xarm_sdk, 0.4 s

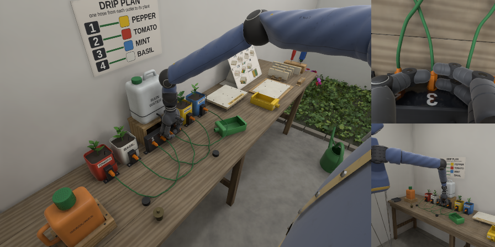R 893 -214 797, 0 0 -100, -13 99 0, 5, tips 0 -16 158, 15 9 160, -15 15 159. Base. Camera 165 292 1566, 61 -51 -61, -65 -76 -2
arm.set_servo_cartesian([892.9, -213.7, 797.0, 179.8, 0.3, -172.3])
arm.set_gripper_position(30)
arm.move_thumb(0.0, -15.8, 157.7)
arm.move_index(15.2, 8.9, 159.9)
arm.move_middle(-15.2, 15.1, 158.9)
base.move(0.0, 0.0, 0.0)

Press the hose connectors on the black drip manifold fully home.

arm.set_servo_cartesian([891.8, -213.8, 795.2, 179.7, -0.1, -172.9])
arm.set_gripper_position(0)
arm.move_thumb(0.0, 3.2, 145.7)
arm.move_index(15.2, -7.3, 149.8)
arm.move_middle(-15.2, 0.1, 150.9)
base.move(0.2, 0.0, 0.0)
